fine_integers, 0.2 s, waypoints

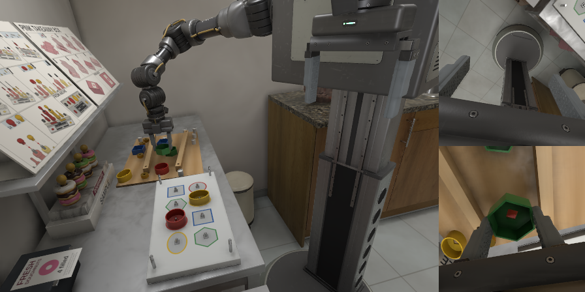R 362 -551 98, 0 0 -100, -82 57 0, 54. L 321 137 396, 0 0 -100, 0 -100 0, 110. Base. Camera 681 302 506, -52 -73 -44, -79 61 -8
36168,-55083,9825,-14626,27753,-19,5378,32059,13747,39611,-31400,-10,3,11000,0,0,0

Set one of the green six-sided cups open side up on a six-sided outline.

38252,-49543,10136,-16348,26785,-13,5019,32137,13770,39592,-31407,-10,9,11000,-7,-1,-5
